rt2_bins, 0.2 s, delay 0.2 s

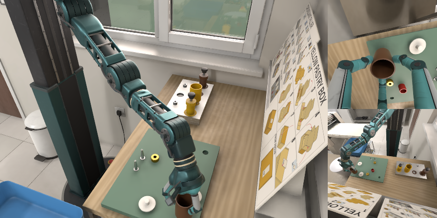R 653 -298 112, 0 0 -100, -81 59 0, 54, tips 0 -34 153, 31 18 153, -31 18 153. Base. Camera 793 -720 810, -35 71 -61, 90 44 -1

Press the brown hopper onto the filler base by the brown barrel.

0 128 128 142 128 127 127 193 128 139 123 115 121 121 141 121 121 128 128 128
